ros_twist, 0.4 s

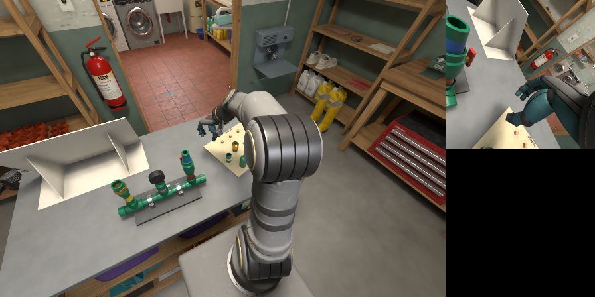R 485 -58 1001, 1 0 -100, 89 46 1, 37, tips 13 14 105, 20 64 105, 5 65 105. Base. Camera 9 123 1511, 58 -30 -75, -46 -89 0

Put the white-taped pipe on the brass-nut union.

twist: {linear: {x: -0.051, y: -0.134, z: -0.150}, angular: {x: 0.02, y: 0.03, z: -0.05}}
gripper: {position: 0.038}
thumb: {thumb_x: 0.000, thumb_y: 0.000, thumb_z: 0.000}
index: {index_x: 0.000, index_y: 0.000, index_z: 0.000}
middle: {middle_x: 0.000, middle_y: 0.000, middle_z: 0.000}
cmd_vel: {linear: {x: 0.000, y: 0.000}, angular: {z: 0.000}}
